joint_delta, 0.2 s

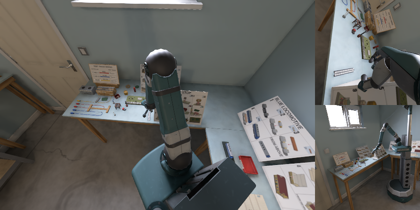R joints 12 30 135 -25 -27, 503 -92 134, 4 -28 -96, 99 16 -1, 29, tips 16 16 107, 16 78 107, 6 44 75. Torso joints 772. Base. Camera 4 132 858, 53 -34 -78, -54 -84 0

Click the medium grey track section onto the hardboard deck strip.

R501539494466497499t500500500m500500499
